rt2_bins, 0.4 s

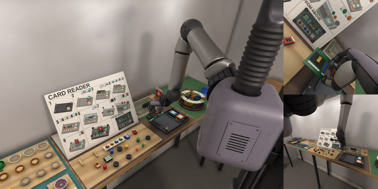R 350 -362 70, 0 0 -100, 88 -48 0, 6, tips 14 25 90, 16 50 91, 5 37 55, -8 35 49. Base. Camera 170 487 724, 25 -82 -52, -94 -32 6

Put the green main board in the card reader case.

0 103 87 104 128 128 128 255 128 128 128 128 128 128 128 128 128 128 128 128 128 128 128
